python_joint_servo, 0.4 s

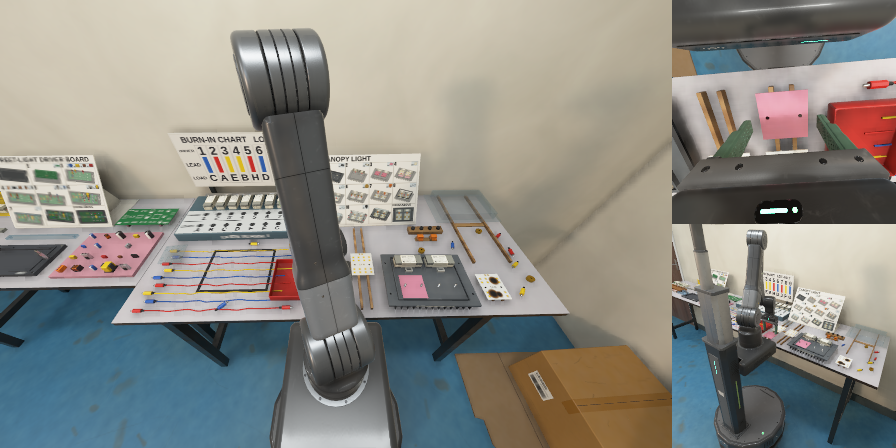R joints -21 32 137 -1 12 20, 276 13 51, 0 0 -100, -3 100 0, 93. Torso joints 465. Base. Head 0 45. Camera -88 0 709, 71 0 -71, 0 -100 0
arm.servo_j([-0.370, 0.554, 2.390, -0.011, 0.201, 0.354])
arm.gripper.move(0.093)
torso.move(0.465)
base.move(0.000, 0.000, 0.000)
head.move(-0.001, 0.784)

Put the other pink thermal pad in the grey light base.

arm.servo_j([-0.368, 0.679, 2.400, -0.035, 0.065, 0.376])
